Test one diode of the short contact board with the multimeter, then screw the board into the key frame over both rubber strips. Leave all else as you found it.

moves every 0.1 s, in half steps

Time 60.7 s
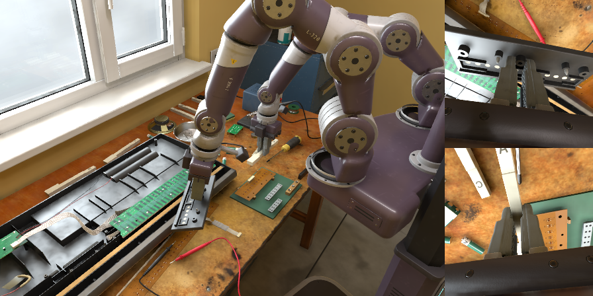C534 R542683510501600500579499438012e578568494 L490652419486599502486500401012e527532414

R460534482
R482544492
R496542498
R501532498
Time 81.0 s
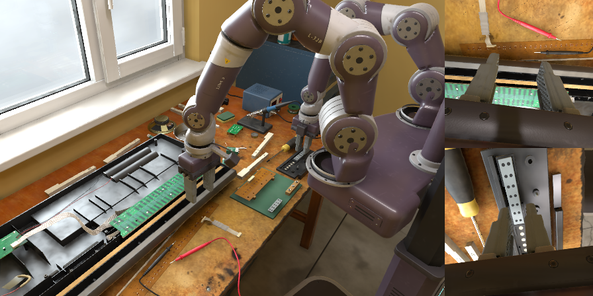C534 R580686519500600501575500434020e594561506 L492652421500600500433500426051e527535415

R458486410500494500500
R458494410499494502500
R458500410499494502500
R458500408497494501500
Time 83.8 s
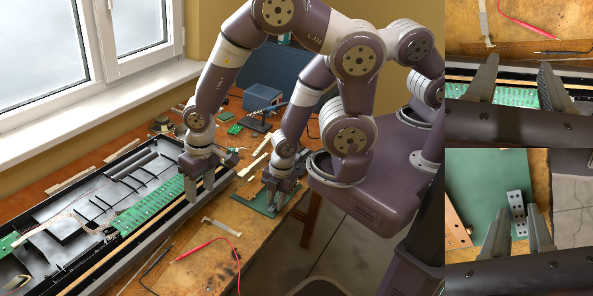C534 R548694456500600500580500440024e574571458 L492652420500600500433500426051e527535415

hold
R503498499501500503496
hold
R502498501500500500496
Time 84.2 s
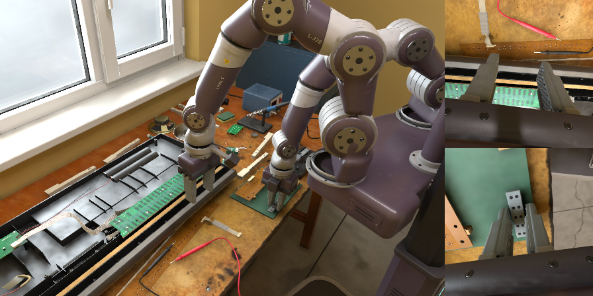C534 R549694455499600500580501440020e574571458 L492652420500600500433500426051e527535415

hold
R502500501500500500496
R503500499
R503498499500500500496
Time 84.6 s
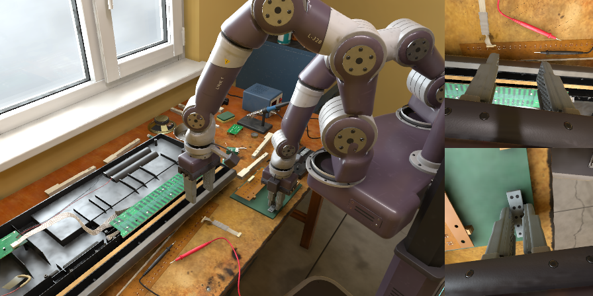C534 R548694456500600500580500440015e574571458 L492652421500600500433500426051e527535415

R503496499
R502492501
R502484501
R502480501
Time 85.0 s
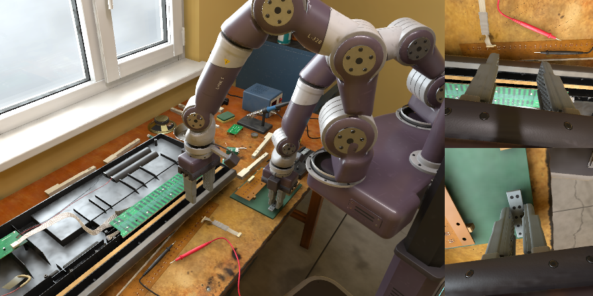C534 R548692456500600500580500440015e575570458 L492652420500600500433500426051e527535415

R503482499
R503488499
hold
hold
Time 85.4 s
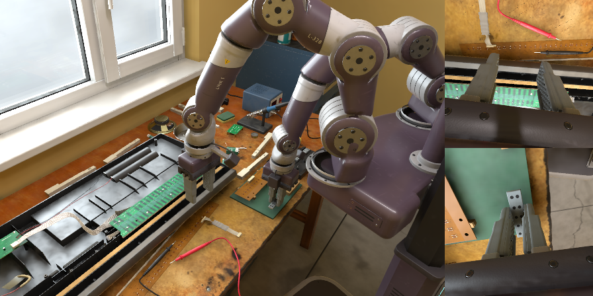C534 R549690456500600500580500440015e575568458 L492652420500600500433500426051e527535415

hold
R504492511
R506484525
R511476547500502500500
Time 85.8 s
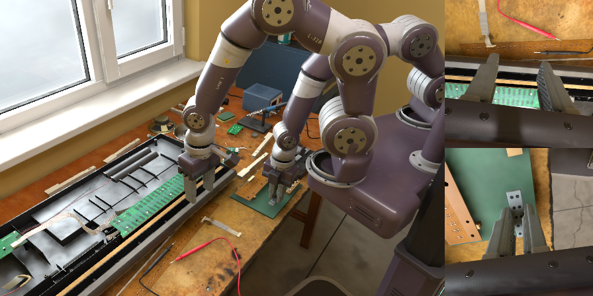C534 R549688459500600500580500440015e576567460 L492652420500600500433500426051e527535415

R517476567500504500500
R519482583500504500500
R520490595
R522496600503504499500
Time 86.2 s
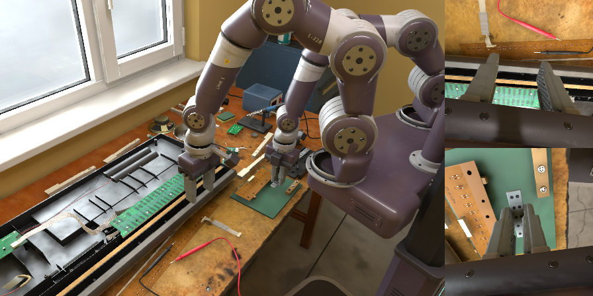C534 R553685477500600499579500438015e578563472 L492652421500600500433500426051e527535415

R522498600503506499500
R522498596
R522498591502504501500
R522500591502504501500
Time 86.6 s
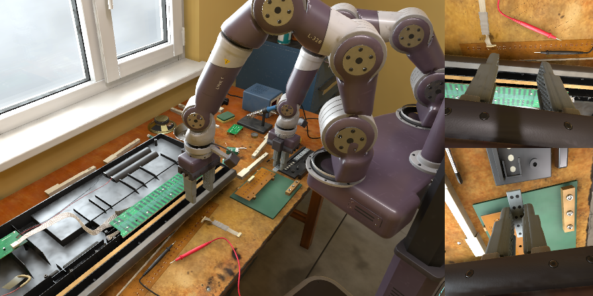C534 R557685496499600500576500435015e581562486 L492652421500600500433500426051e527535415

R521502593
R518502585501504498500
R516504571
R512504550
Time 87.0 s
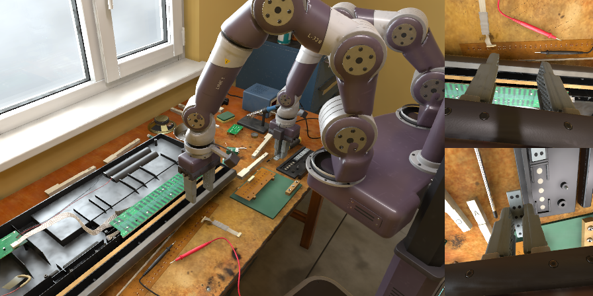C534 R560686513500600499575499434015e584564498 L492652421500600500433500426051e527535415

R508502530
R505500513502500501500
R503500503
hold
hold
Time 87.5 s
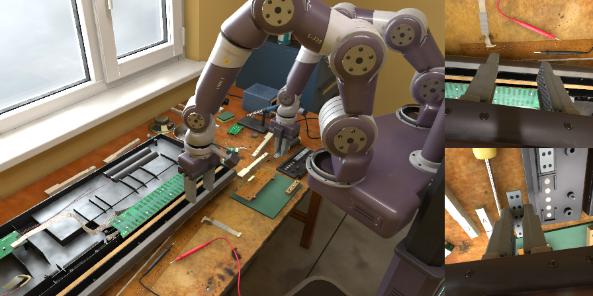C534 R561686515500600500575500434015e585565500 L492652420500600500433500426051e527535415

R509500495
R517500488
R528502478
R536504470
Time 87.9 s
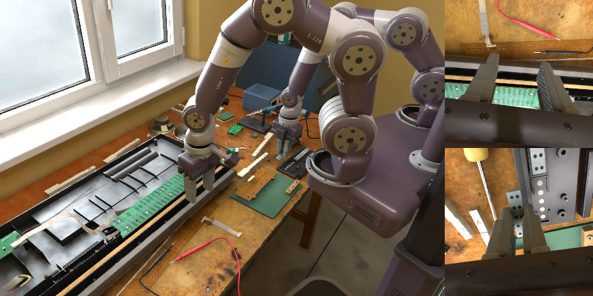C534 R564687513500600500575500434015e586564499 L492652421500600500433500426051e527535415

R535508472
R528512478
R517514488
R509516495
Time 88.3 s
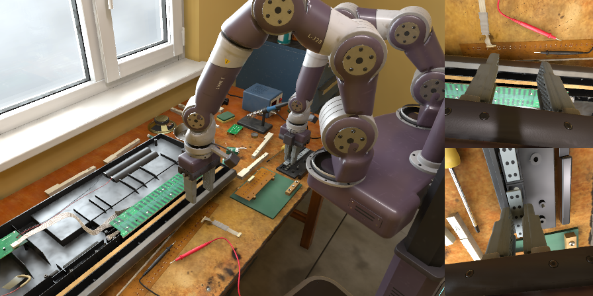C534 R569689508500600500575500434015e586565498 L492652421500600500433500426051e527535415

R503514499
R502510501
R503506499
R503502499500500500515
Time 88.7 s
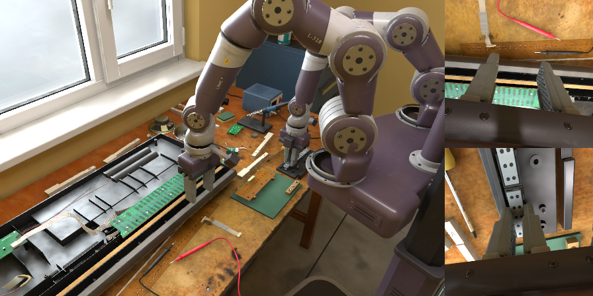C534 R569692508500600500575500434015e585567499 L492652421500600500433500426051e527535415

R500500500500500500505
hold
hold
hold
hold
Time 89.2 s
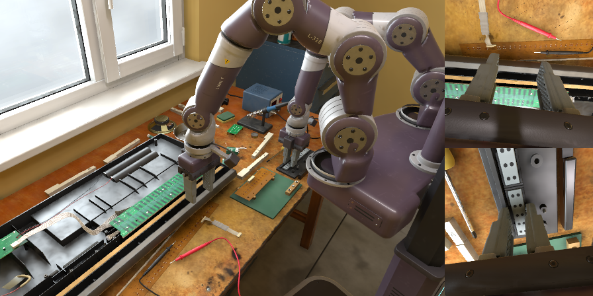C534 R569692508500600500575500434020e585567499 L492652421500600500433500426051e527535415

R503492499
R501484498
R489468491
R474458479500498500500
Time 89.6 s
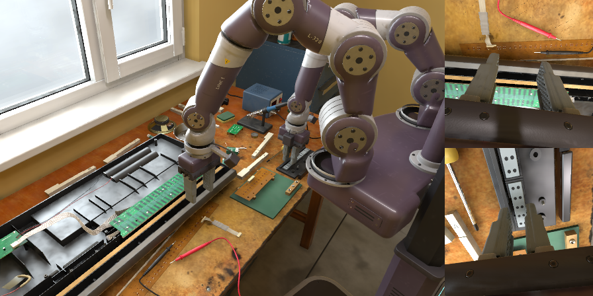C534 R567687507500600500575500434020e585565497 L492652421500600500433500426051e527535415

R455460468
R439470456500496500540
R422482449500494500540
R414494443499494502540
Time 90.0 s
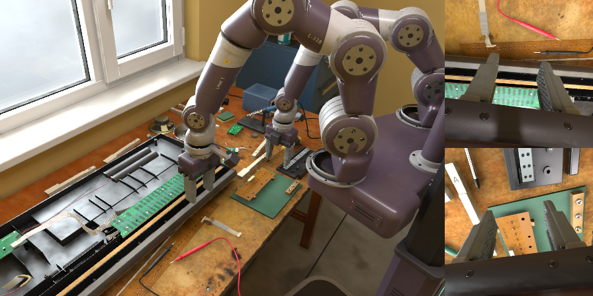C534 R553682498500600501577500436063e582561489 L492652421500600500433500426051e527535415

R415500441497494501533
R419500445497494501500
R429500452499496502500
R439502456499498502500
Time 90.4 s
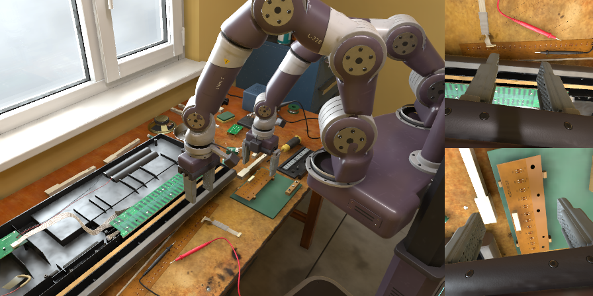C534 R536682487500600501579500439094e575566480 L492652421500600500433500426051e527535415

R457504469499498502500
R475502482
R490500493
R499500497
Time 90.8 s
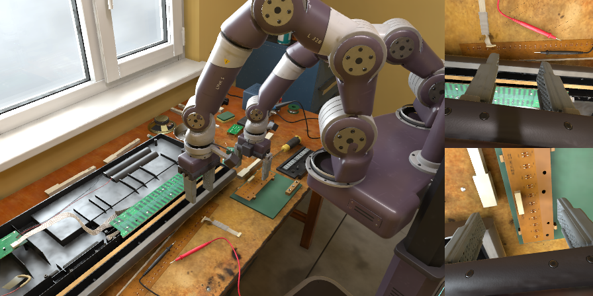C534 R531683484500600500580500439094e572569477 L492652421500600500433500426051e527535415

hold
hold
R502500501500500500460
R502504501500500500460
R504508500500500500460
